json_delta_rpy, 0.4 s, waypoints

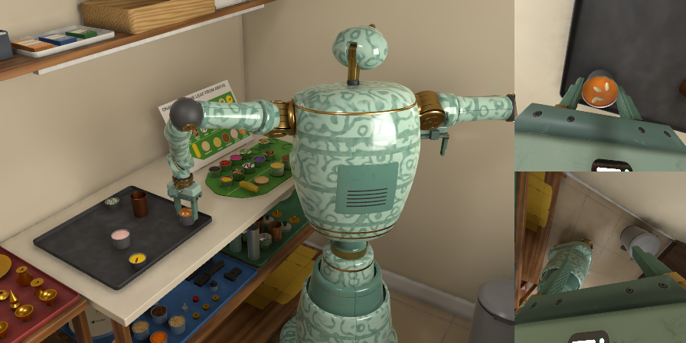R 339 -389 92, 0 0 -100, 0 -100 0, 110. L 101 551 36, -1 -1 -100, 55 84 -1, 57. Base. Camera -1391 404 994, 88 -6 -47, -8 -100 -3

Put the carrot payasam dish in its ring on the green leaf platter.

{"right": {"position": {"x": 0.2, "y": -0.1, "z": -0.1}}, "left": {"position": {"x": -0.6, "y": -0.6, "z": -0.3}, "grip": 0.44}}
